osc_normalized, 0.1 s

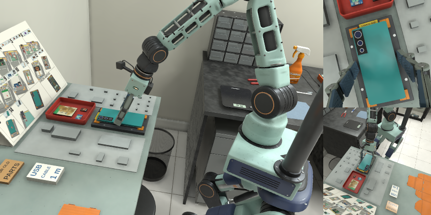R 504 155 864, 33 11 -94, 35 -94 1, 85. Base. Camera 52 847 1444, 33 -77 -55, -88 -46 11

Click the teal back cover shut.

[0.007, 0.006, 0.014, 0.002, 0.014, 0.002, 0.21, 0.000, 0.000, 0.000]
